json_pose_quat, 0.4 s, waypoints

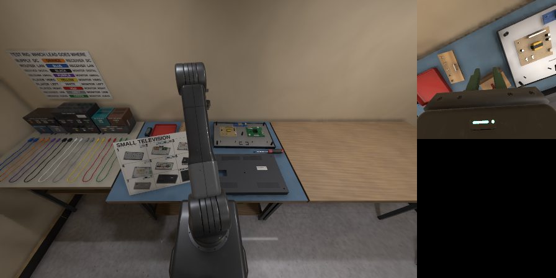R 753 41 170, 16 -6 -99, -32 -95 1, 29. Base. Head 0 45. Camera -86 1 757, 71 0 -71, 0 -100 0
{"arm": {"position": [0.753, 0.041, 0.170], "rotation": [0.018, 0.983, -0.163, 0.084], "gripper": 0.029}, "base": [0.000, 0.000, 0.000], "head": [0.001, 0.785]}

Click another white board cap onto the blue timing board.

{"arm": {"position": [0.707, 0.183, 0.170], "rotation": [0.021, 0.971, -0.224, 0.085]}}
